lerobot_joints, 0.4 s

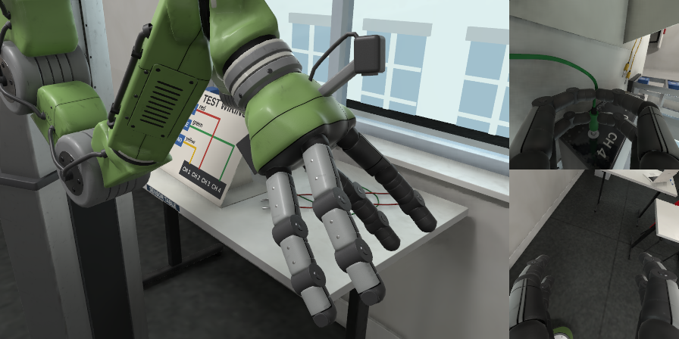R joints 23 -15 58 98 140 118 -144, 538 -391 420, 65 -28 -71, -22 -96 18, 126, tips 18 -74 147, 18 74 147, -18 74 147, -18 -74 147. L joints 65 18 8 41 -30 -87 -49, 90 678 41, -69 39 -61, -52 32 79, 0, tips 18 8 131, 18 -5 130, -18 -11 129, -18 12 129. Torso joints 788. Base. Camera 548 -691 609, -31 87 -39, 94 34 0
{"right_j1.pos": 22.9, "right_j2.pos": -14.8, "right_j3.pos": 57.9, "right_j4.pos": 97.9, "right_j5.pos": 140.0, "right_j6.pos": 118.2, "right_j7.pos": -144.1, "right_grip.pos": 100, "right_thumb_x.pos": 18.4, "right_thumb_y.pos": -73.9, "right_thumb_z.pos": 146.7, "right_index_x.pos": 18.4, "right_index_y.pos": 73.7, "right_index_z.pos": 146.7, "right_middle_x.pos": -18.4, "right_middle_y.pos": 73.7, "right_middle_z.pos": 146.7, "right_ring_x.pos": -18.4, "right_ring_y.pos": -73.7, "right_ring_z.pos": 146.7, "left_j1.pos": 64.5, "left_j2.pos": 17.8, "left_j3.pos": 8.3, "left_j4.pos": 40.6, "left_j5.pos": -30.2, "left_j6.pos": -86.7, "left_j7.pos": -49.4, "left_grip.pos": 0, "left_thumb_x.pos": 18.5, "left_thumb_y.pos": 7.6, "left_thumb_z.pos": 131.1, "left_index_x.pos": 18.4, "left_index_y.pos": -5.0, "left_index_z.pos": 130.4, "left_middle_x.pos": -18.4, "left_middle_y.pos": -11.5, "left_middle_z.pos": 129.4, "left_ring_x.pos": -18.4, "left_ring_y.pos": 11.7, "left_ring_z.pos": 129.3, "t1.pos": 787.5, "forward.pos": 0.0, "left.pos": 0.0, "turn_left.pos": 0.0}

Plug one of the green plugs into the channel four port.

{"right_j1.pos": 22.7, "right_j2.pos": -14.7, "right_j3.pos": 57.9, "right_j4.pos": 97.8, "right_j5.pos": 139.8, "right_j6.pos": 118.2, "right_j7.pos": -144.0, "right_grip.pos": 100, "right_thumb_x.pos": 18.4, "right_thumb_y.pos": -73.8, "right_thumb_z.pos": 146.7, "right_index_x.pos": 18.4, "right_index_y.pos": 73.6, "right_index_z.pos": 146.7, "right_middle_x.pos": -18.4, "right_middle_y.pos": 73.6, "right_middle_z.pos": 146.7, "right_ring_x.pos": -18.4, "right_ring_y.pos": -73.6, "right_ring_z.pos": 146.7, "left_j1.pos": 64.4, "left_j2.pos": 24.0, "left_j3.pos": 5.5, "left_j4.pos": 35.1, "left_j5.pos": -31.4, "left_j6.pos": -84.9, "left_j7.pos": -47.9, "left_grip.pos": 0, "left_thumb_x.pos": 18.4, "left_thumb_y.pos": -6.7, "left_thumb_z.pos": 120.3, "left_index_x.pos": 18.4, "left_index_y.pos": 14.8, "left_index_z.pos": 115.2, "left_middle_x.pos": -18.4, "left_middle_y.pos": 7.1, "left_middle_z.pos": 117.0, "left_ring_x.pos": -18.4, "left_ring_y.pos": -6.9, "left_ring_z.pos": 116.9, "t1.pos": 787.5, "forward.pos": 0.0, "left.pos": 0.1, "turn_left.pos": 0.0}
